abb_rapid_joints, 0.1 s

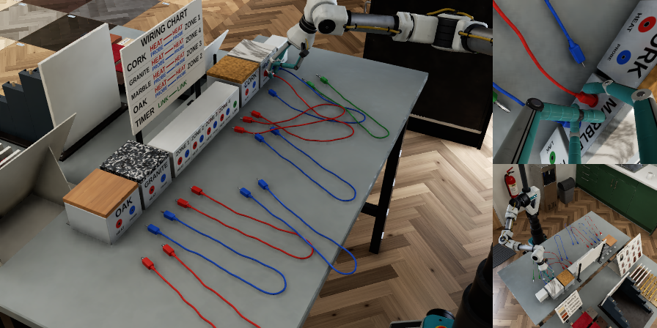R joints 63 55 -56 86 58 -75 32, 747 -455 45, 45 -4 -89, 89 -9 45, 39, tips 0 37 173, 17 10 199, -18 10 200. Torso joints 331. Base. Camera 284 1056 936, 27 -73 -62, -94 -35 0
MoveAbsJ [63.1,54.8,-55.5,86.3,58.4,-74.9,31.6], vmax, fine, tool0;
g_MoveTo 38.6;
Set_thumb [0.0,37.1,173.0];
Set_index [16.9,10.1,199.4];
Set_middle [-17.7,10.0,199.9];
Set_torso [330.9];
Set_base [0.0,0.0,0.0];

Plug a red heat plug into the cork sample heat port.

MoveAbsJ [63.8,55.3,-55.0,89.7,58.6,-77.4,33.5], vmax, fine, tool0;
g_MoveTo 39.0;
Set_thumb [0.0,37.3,172.2];
Set_index [17.0,10.2,199.3];
Set_middle [-17.9,10.1,200.0];
Set_base [0.1,0.0,0.0];
